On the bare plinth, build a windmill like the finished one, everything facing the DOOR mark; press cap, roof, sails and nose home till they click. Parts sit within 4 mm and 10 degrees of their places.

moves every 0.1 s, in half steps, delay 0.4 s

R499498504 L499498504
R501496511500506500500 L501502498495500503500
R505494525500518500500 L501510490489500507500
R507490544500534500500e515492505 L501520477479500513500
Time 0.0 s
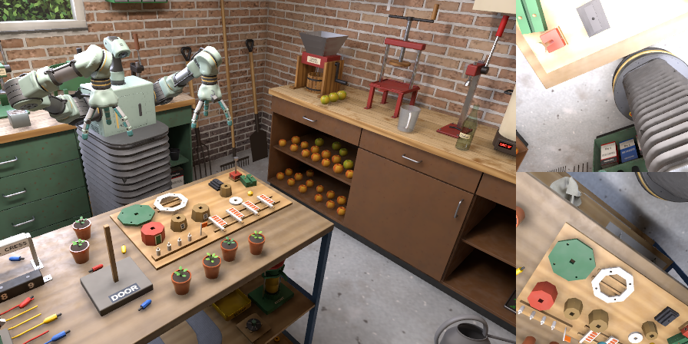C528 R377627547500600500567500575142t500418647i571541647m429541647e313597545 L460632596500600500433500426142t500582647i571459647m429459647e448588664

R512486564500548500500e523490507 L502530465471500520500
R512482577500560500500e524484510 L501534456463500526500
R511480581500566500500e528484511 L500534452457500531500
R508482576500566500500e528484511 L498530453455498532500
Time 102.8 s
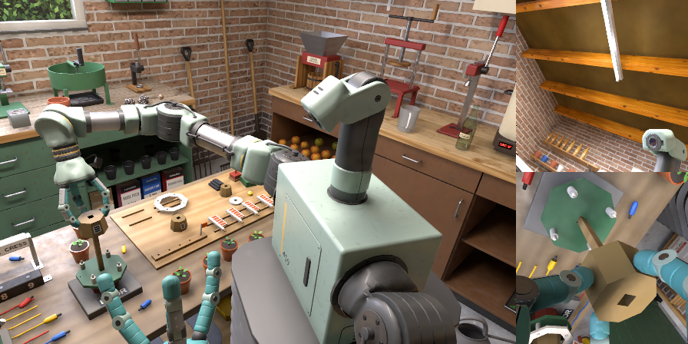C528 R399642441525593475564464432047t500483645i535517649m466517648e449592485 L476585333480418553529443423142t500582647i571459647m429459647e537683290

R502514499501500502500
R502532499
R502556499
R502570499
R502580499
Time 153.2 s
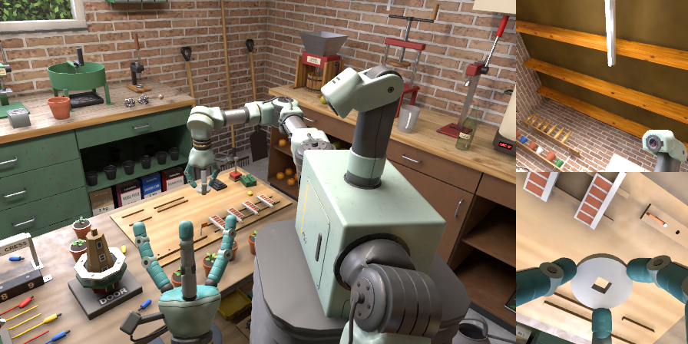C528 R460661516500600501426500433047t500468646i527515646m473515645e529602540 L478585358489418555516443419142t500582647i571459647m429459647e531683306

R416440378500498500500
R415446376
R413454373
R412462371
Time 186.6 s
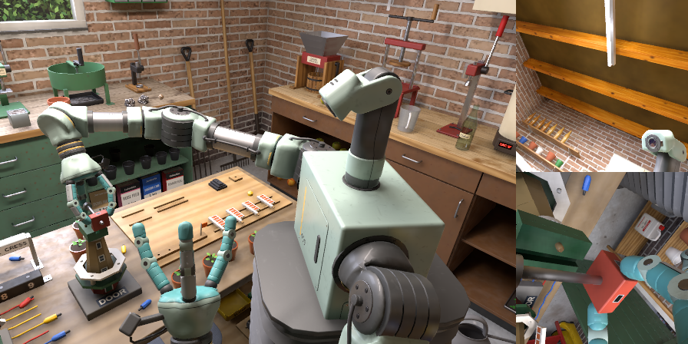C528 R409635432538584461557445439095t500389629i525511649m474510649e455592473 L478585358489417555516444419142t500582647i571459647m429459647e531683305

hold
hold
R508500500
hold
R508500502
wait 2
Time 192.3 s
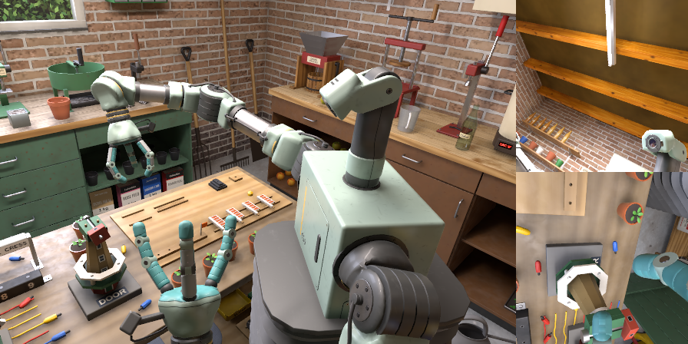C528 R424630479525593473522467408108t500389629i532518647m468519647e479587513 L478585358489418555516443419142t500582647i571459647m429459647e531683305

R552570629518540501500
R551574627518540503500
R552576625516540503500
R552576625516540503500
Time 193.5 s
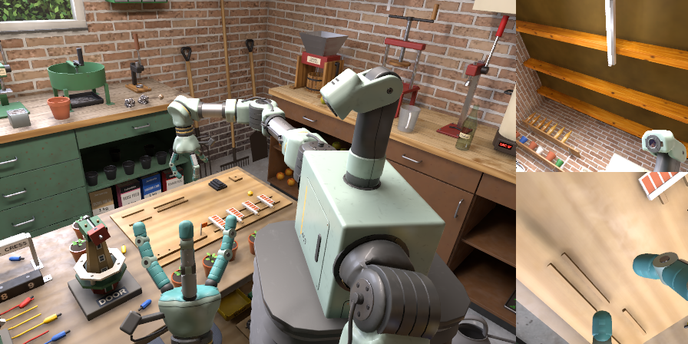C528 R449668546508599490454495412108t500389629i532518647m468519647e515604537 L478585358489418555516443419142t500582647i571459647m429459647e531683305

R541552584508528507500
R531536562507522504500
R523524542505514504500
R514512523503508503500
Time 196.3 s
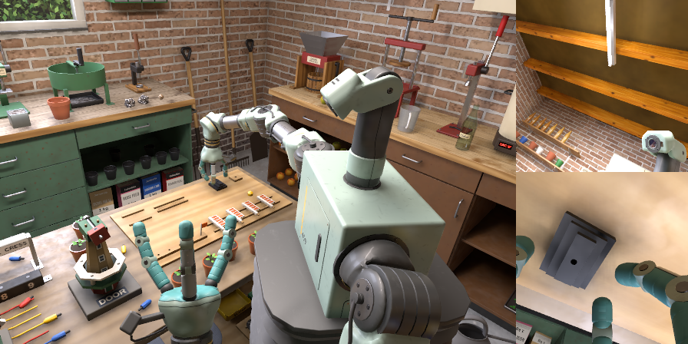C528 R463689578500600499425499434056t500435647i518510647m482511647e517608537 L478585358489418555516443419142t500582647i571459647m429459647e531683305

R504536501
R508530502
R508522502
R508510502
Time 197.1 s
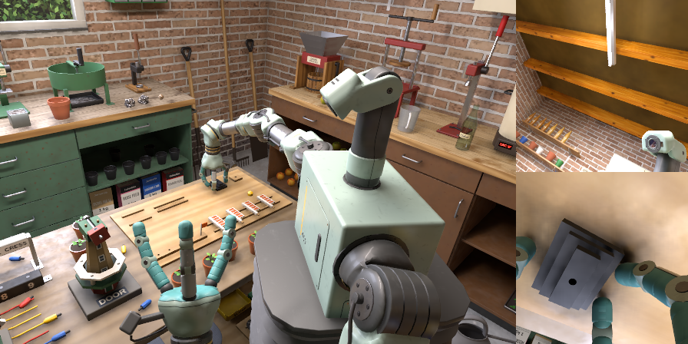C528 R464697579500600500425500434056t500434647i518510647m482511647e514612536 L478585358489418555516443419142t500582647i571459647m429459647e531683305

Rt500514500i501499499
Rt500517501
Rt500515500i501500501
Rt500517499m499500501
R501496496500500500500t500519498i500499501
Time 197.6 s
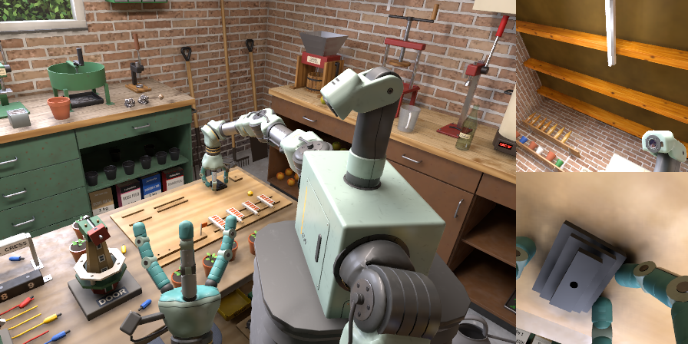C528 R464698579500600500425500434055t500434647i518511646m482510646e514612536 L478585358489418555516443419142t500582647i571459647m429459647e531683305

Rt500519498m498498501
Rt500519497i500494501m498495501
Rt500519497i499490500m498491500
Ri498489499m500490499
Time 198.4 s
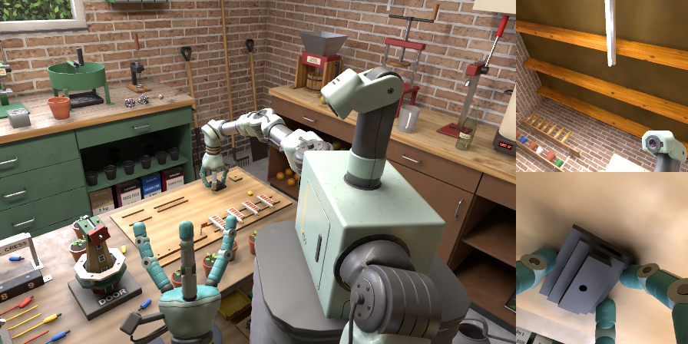C528 R464697579500600500425500434047t500452647i518515648m482515648e514612536 L478585358489418555516443419142t500582647i571459647m429459647e531683305

R493464481
R479446452
R466438419t500505498m501493498
R455434388t500508497m501490497
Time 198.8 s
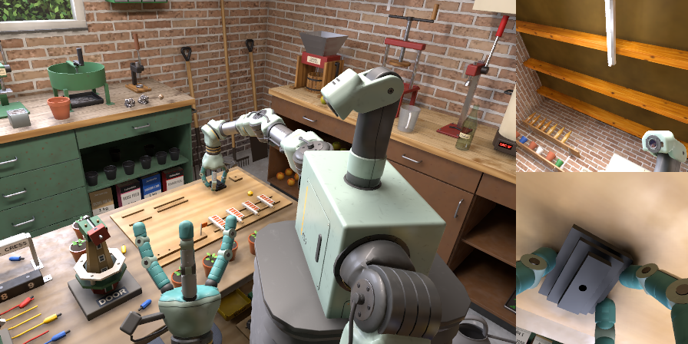C528 R464697579500600500425500434047t500452647i518515648m482514647e514612536 L478585358489418555516443419142t500582647i571459647m429459647e531683305

R449428373t500510497m502489497
R449426367t500516497m502489497
R449424367t500518498i499493499m503489497e482486497
R451424366m504488497e471486493
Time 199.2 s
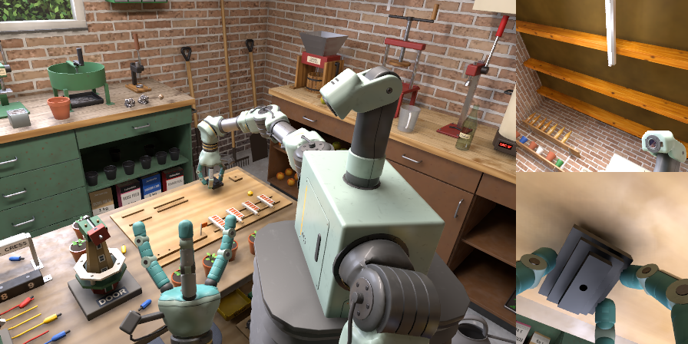C528 R460689570500600500425500433047t500450647i518514648m482513647e520607538 L478585358489418555516443419142t500582647i571459647m429459647e531683305

R452422364e459486490
R454422364e450488487
R454424364e441488482
R454424364500498500500e431484473
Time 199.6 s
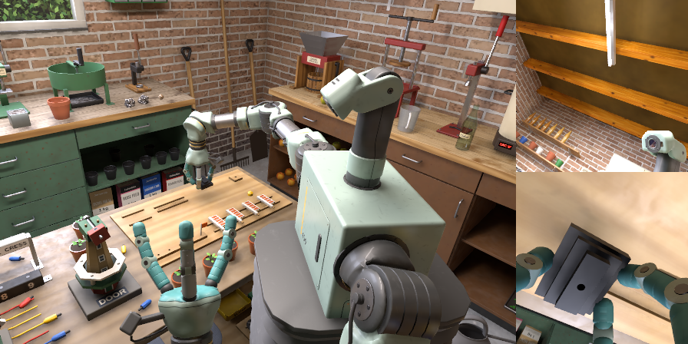C528 R451677548500600501425500434047t500450646i518513648m482512647e519604538 L478585358489418555516443419142t500582647i571459647m429459647e531683306

R454426363e425480466
R454426363e416474460
R452428362
R452430362
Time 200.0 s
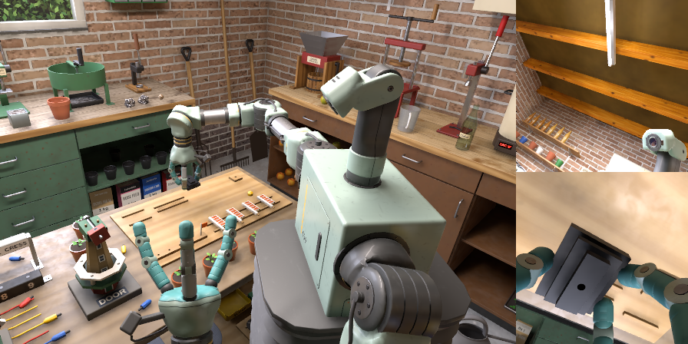C528 R442665526500600501425500434047t500450646i518513649m482512647e510602535 L478585358489418555516443419142t500582647i571459647m429459647e531683306

R451430359
R449434359
R447438358
R445444360
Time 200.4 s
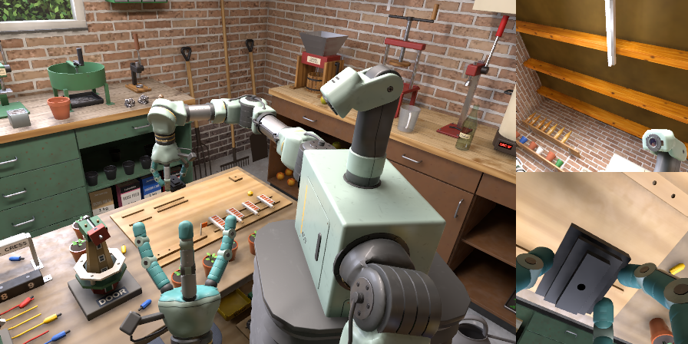C528 R433653502500600501426500433047t500450646i518513649m482512647e496598528 L478585358489418555516443419142t500582647i571459647m429459647e531683306

R441448358
R439456358
R435462359
R433470362
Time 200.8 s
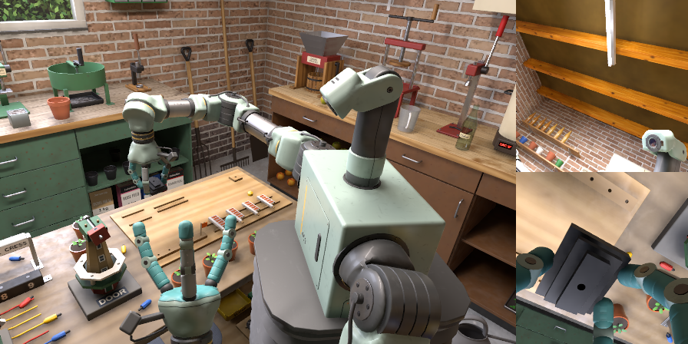C528 R424642479500600501426501433047t500450646i518513649m482512647e480592515 L478585358489418555516443419142t500582647i571459647m429459647e531683306

R432476368
R437486384
R448492404
R464504434
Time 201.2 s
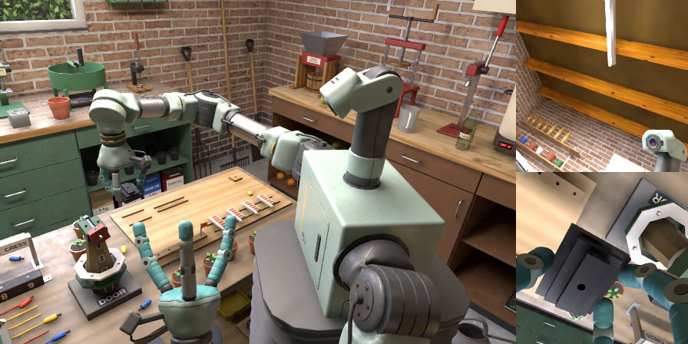C528 R412635455500600501426501433047t500450646i518513649m482512647e465587495 L478585358489418555516443419142t500582647i571459647m429459647e531683306

R478512462
R490512484
hold
hold
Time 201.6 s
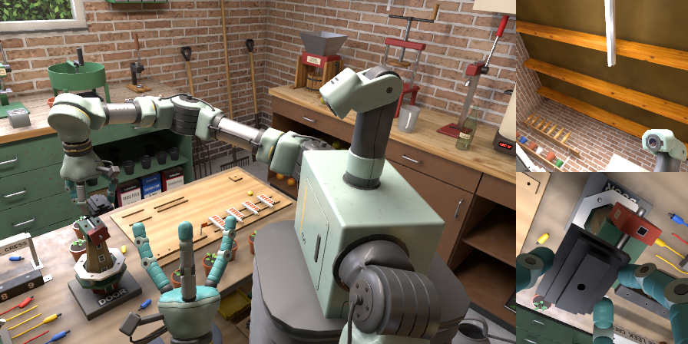C528 R401633436501600501426501433047t500450646i518513649m482512647e457585476 L478585358489417555516444419142t500582647i571459647m429459647e531683306

hold
hold
R504498499
hold
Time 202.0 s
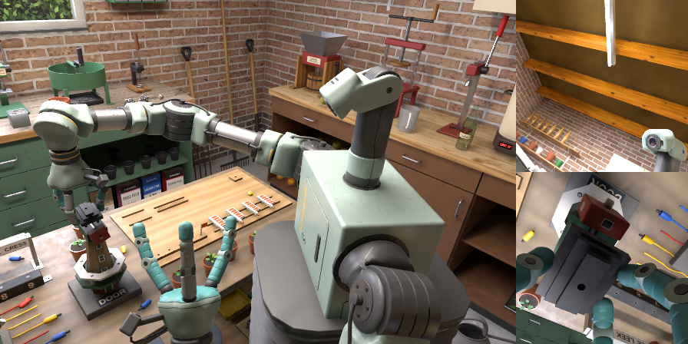C528 R399635432500600501426500433047t500450646i518513649m482512647e456587473 L478585358489417555516443419142t500582647i571459647m429459647e531683306

R504498501498498501500
R505498506496498501500
R506498506493498502500
R506498506493498502500
R505496506491498501500
R505498506491498501500
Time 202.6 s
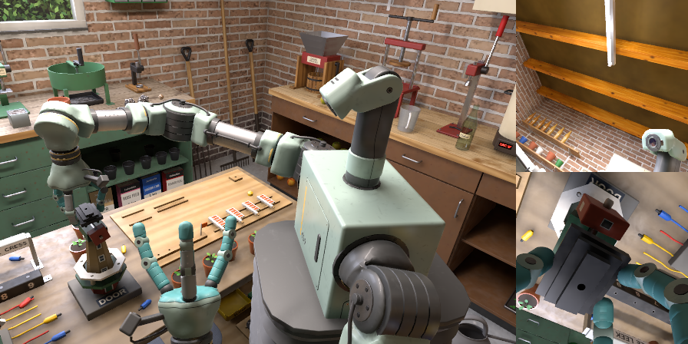C528 R399635433500600500426499432047t500450646i518513649m482512647e456587474 L478585358489417555516443419142t500582647i571459647m429459647e531683306

R505498506491498501500
R506502506493498502500
R505504504
R504508501
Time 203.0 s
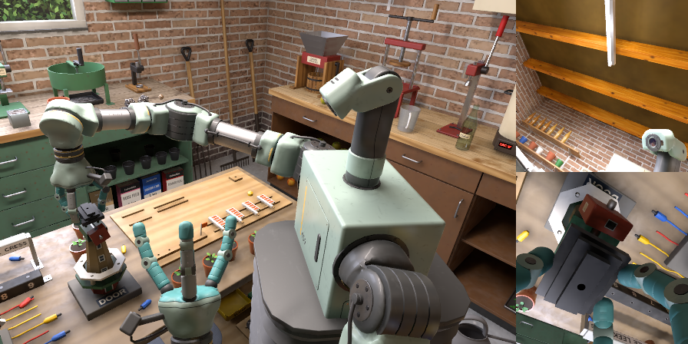C528 R399635433499600496427496432047t500450646i518513649m482512647e456588476 L478585358489418555516443419142t500582647i571459647m429459647e531683306

R502510499
R502512499
R504510499
R504510499
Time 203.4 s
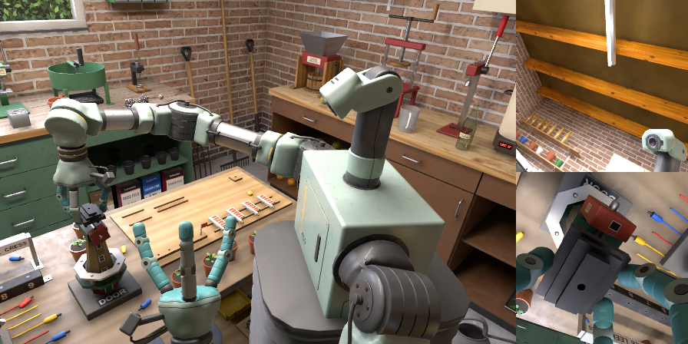C528 R399636434498600492428493431047t500450646i518513649m482512647e457590480 L478585358489418555516443419142t500582647i571459647m429459647e531683306

R504510499
R504510499
R504510499
R504510499
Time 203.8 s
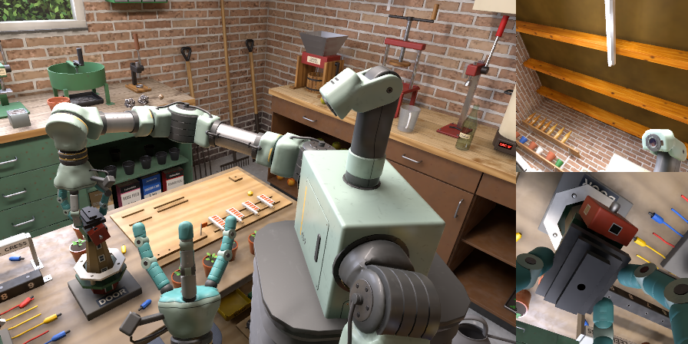C528 R399639434498600492428493431047t500450646i518513649m482512647e457591480 L478585358489418555516443419142t500582647i571459647m429459647e531683306

hold
R502502501
hold
hold
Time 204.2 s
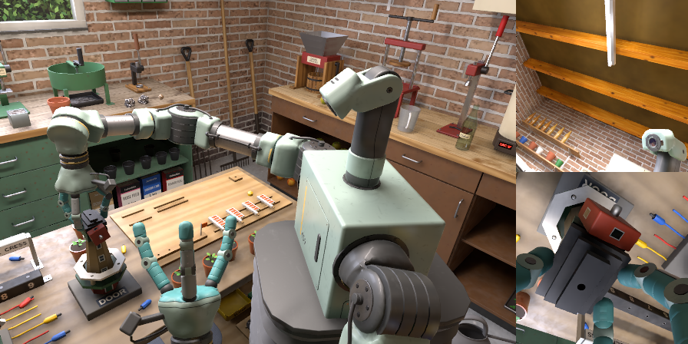C528 R400641434498600492428493431047t500450646i518513649m482512647e457593480 L478585358489418555516443419142t500582647i571459647m429459647e531683306

hold
hold
hold
R504498501
R506498502
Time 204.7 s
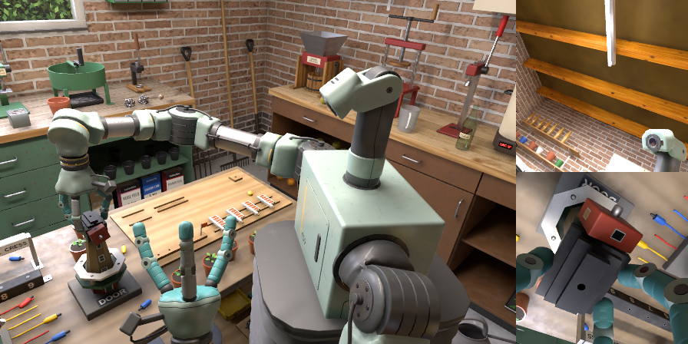C528 R400641434498600492428493431047t500450646i518513649m482512647e457593480 L478585358489418555516443419142t500582647i571459647m429459647e531683306

hold
R504498501
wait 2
Rt500510499i499496499m503494498
Rt500502500i500499500m500499500
Rt500499500i501500500m499500500
Rt500497500i503501500m497501500
Rt500497500i504501500m496501500
Rt500494500i508503499m491503500
Rt500487500i521509498m477511499
Rt500484500i530515498m471515499
Rt500483500i528515498m473514499
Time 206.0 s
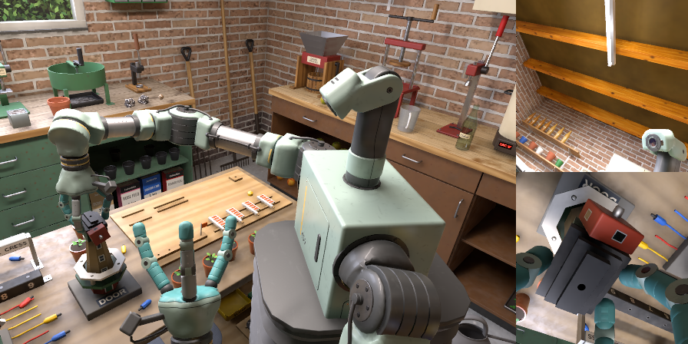C528 R400642434498600492428493431050t500448646i518515649m481514647e457593481 L478585358489418555516443419142t500582647i571459647m429459647e531683306

Rt500491500i518509499m484509499
Rt500497500
Rt500502500
Rt500505500
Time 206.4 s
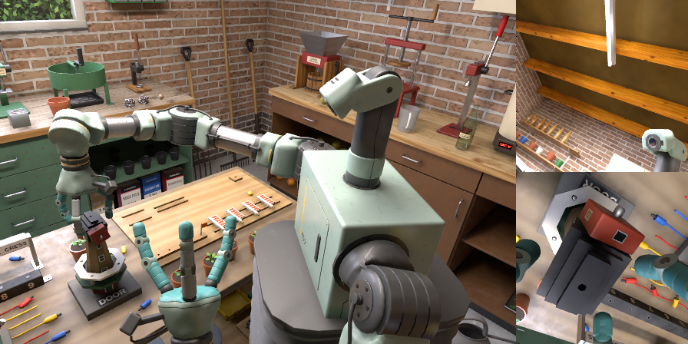C528 R400642434498600492428493431096t500432646i543526648m456526647e457593481 L478585358489418555516443419142t500582647i571459647m429459647e531683306

Rt500506500
Rt500506500
R501498498t500506500
R501492498
R502478499
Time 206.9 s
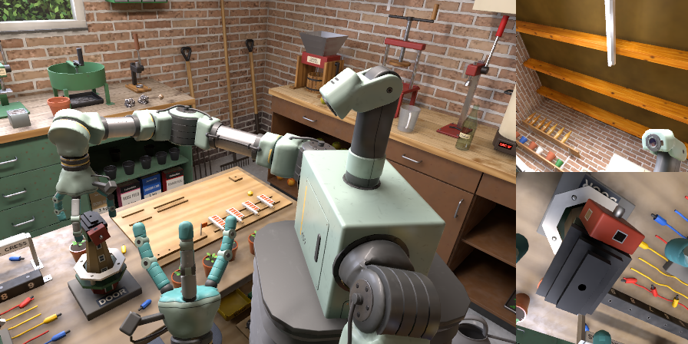C528 R400642434498600492428493431115t500431647i555532647m445532646e457593481 L478585358489418555516443419142t500582647i571459647m429459647e531683306

R499462496
R488454486504500499500
R473456471509502499500
R464472460512502495500
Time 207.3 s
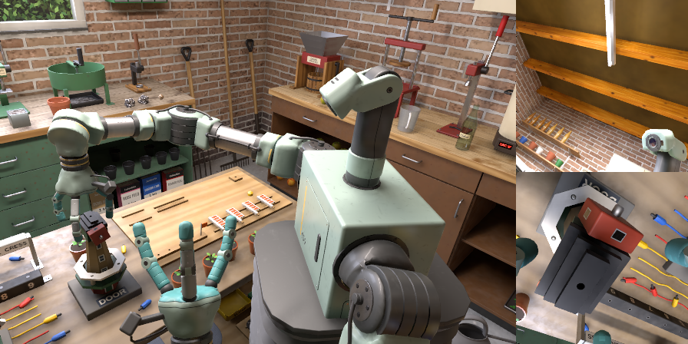C528 R399641434498600492428493431111t500436646i555532647m445532646e457593480 L478585358489418555516443419142t500582647i571459647m429459647e531683306

R462488459513504498500
R473504471511502499500
R486512483506502500500
R497518495
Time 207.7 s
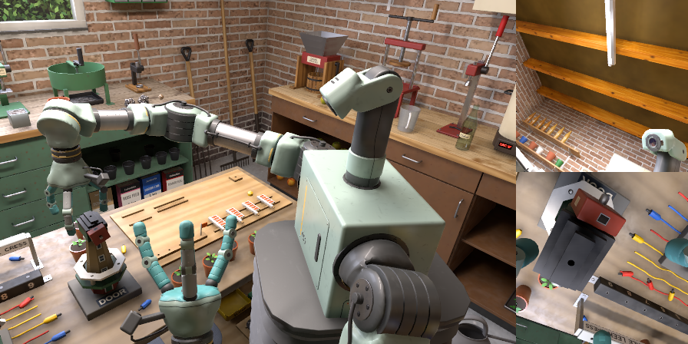C528 R396634430499600495427496432111t500436646i555532647m445532646e455587470 L478585358489418555516443419142t500582647i571459647m429459647e531683306

R502520501
R503522503
R502526501
R502532501
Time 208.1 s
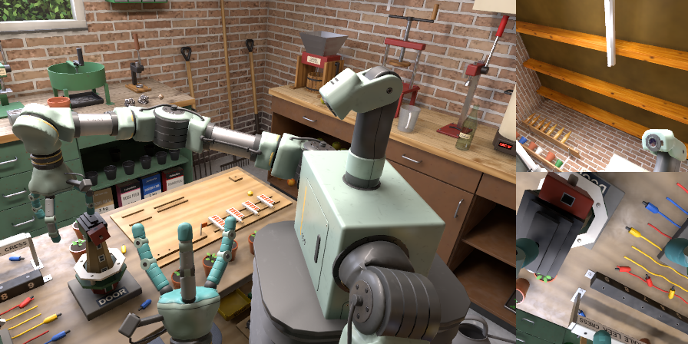C528 R392636426501600500426501433111t500436646i555532647m445532646e453587460 L478585358489417555516444419142t500582647i571459647m429459647e531683306

R501532502t500500501
R501532502
R501526502
R501514502t500500502
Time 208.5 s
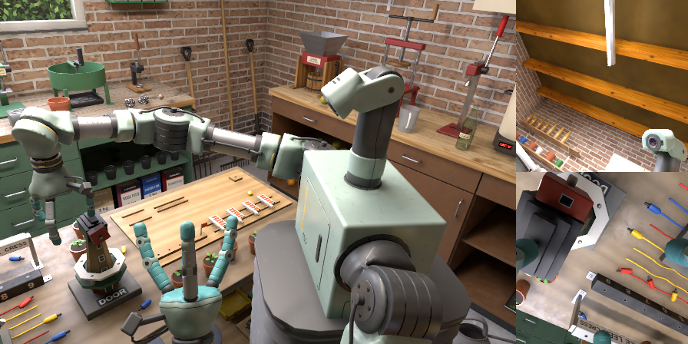C528 R392637426501600502426502432111t500437646i555532647m445532646e453587458 L479585358489417555516444419142t500582647i571459647m429459647e531683306

R501498502
R501480502
R503466503t500499501
R503454503
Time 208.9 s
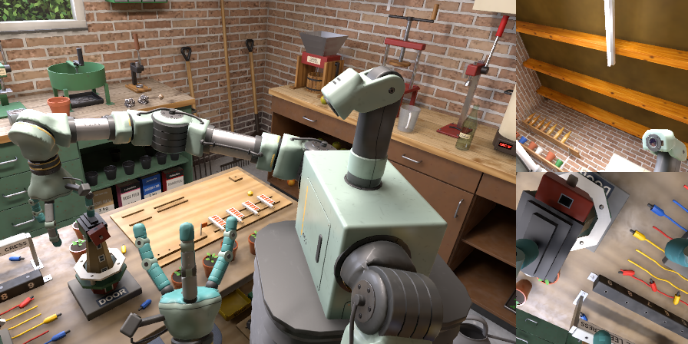C528 R392637426503600503427504432111t500437646i555532647m445532646e453587456 L479585358489417555516444419142t500582647i571459647m429459647e531683306

R506456502t500500499
R504470501
hold
hold
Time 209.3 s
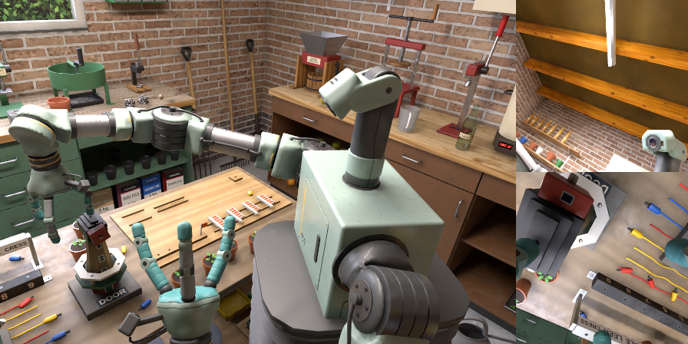C528 R391633426501600501426501432111t500436648i555532647m445532646e453585458 L478585358489418555516443419142t500582647i571459647m429459647e531683306

hold
hold
hold
hold
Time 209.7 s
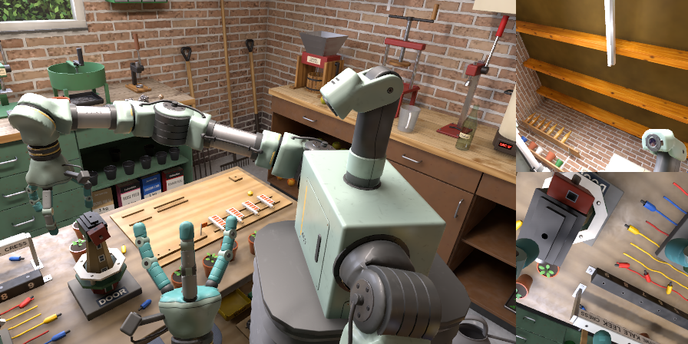C528 R391630426500600500426500433111t500437646i555532647m445532646e454583458 L478585358489417555516444419142t500582647i571459647m429459647e531683306

R506498502
R506498502
hold
R506498502
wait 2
